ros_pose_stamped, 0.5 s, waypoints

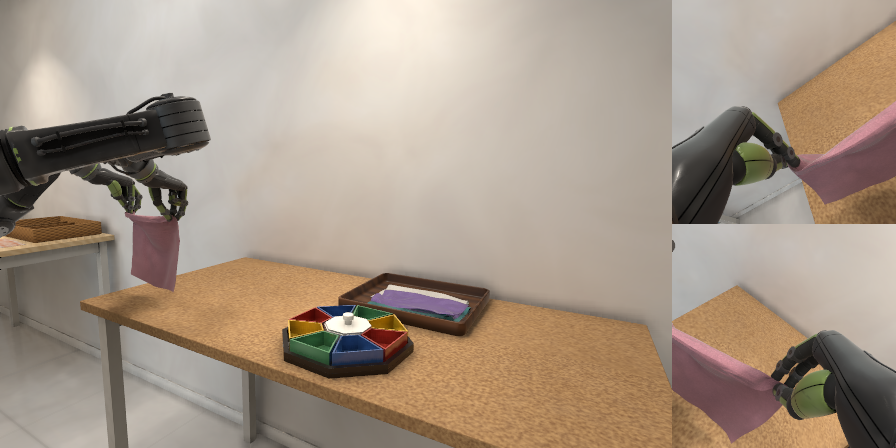R 520 -39 250, 19 7 -98, 98 6 19, 0, tips 15 44 122, 24 57 125, 3 57 124, -10 43 56, -22 42 51. L 520 153 251, 20 -8 -98, -98 1 -21, 0, tips 10 -53 122, 24 -45 124, 6 -66 123, -10 -43 56, -22 -42 51. Base. Camera -138 -962 386, 84 52 -14, 53 -85 1
right_pose: {position: {x: 0.5199, y: -0.0390, z: 0.2503}, orientation: {x: 0.678, y: 0.728, z: 0.091, w: 0.043}}
right_gripper: {position: 0.0000}
right_thumb: {thumb_x: 0.0152, thumb_y: 0.0435, thumb_z: 0.1222}
right_index: {index_x: 0.0239, index_y: 0.0574, index_z: 0.1249}
right_middle: {middle_x: 0.0028, middle_y: 0.0565, middle_z: 0.1242}
right_ring: {ring_x: -0.0097, ring_y: 0.0428, ring_z: 0.0560}
right_little: {little_x: -0.0221, little_y: 0.0415, little_z: 0.0514}
left_pose: {position: {x: 0.5204, y: 0.1533, z: 0.2513}, orientation: {x: -0.698, y: 0.708, z: -0.100, w: 0.046}}
left_gripper: {position: 0.0000}
left_thumb: {thumb_x: 0.0097, thumb_y: -0.0526, thumb_z: 0.1222}
left_index: {index_x: 0.0236, index_y: -0.0448, index_z: 0.1238}
left_middle: {middle_x: 0.0062, middle_y: -0.0663, middle_z: 0.1231}
left_ring: {ring_x: -0.0103, ring_y: -0.0430, ring_z: 0.0561}
left_little: {little_x: -0.0218, little_y: -0.0418, little_z: 0.0509}
base: {forward: 0.0000, left: 0.0000, turn_left: 0.000}

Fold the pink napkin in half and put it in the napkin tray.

right_pose: {position: {x: 0.5026, y: -0.0398, z: 0.2985}, orientation: {x: 0.679, y: 0.726, z: 0.097, w: 0.049}}
right_thumb: {thumb_x: 0.0196, thumb_y: 0.0713, thumb_z: 0.1072}
right_index: {index_x: 0.0202, index_y: 0.0419, index_z: 0.1183}
right_middle: {middle_x: 0.0048, middle_y: 0.0421, middle_z: 0.1162}
right_ring: {ring_x: -0.0098, ring_y: 0.0427, ring_z: 0.0562}
right_little: {little_x: -0.0218, little_y: 0.0415, little_z: 0.0514}
left_pose: {position: {x: 0.5034, y: 0.1541, z: 0.2982}, orientation: {x: -0.696, y: 0.707, z: -0.109, w: 0.057}}
left_thumb: {thumb_x: 0.0196, thumb_y: -0.0830, thumb_z: 0.1044}
left_index: {index_x: 0.0170, index_y: -0.0303, index_z: 0.1157}
left_middle: {middle_x: 0.0056, middle_y: -0.0540, middle_z: 0.1195}
left_ring: {ring_x: -0.0104, ring_y: -0.0433, ring_z: 0.0559}
left_little: {little_x: -0.0212, little_y: -0.0410, little_z: 0.0512}
base: {forward: 0.0002, left: -0.0001, turn_left: 0.000}
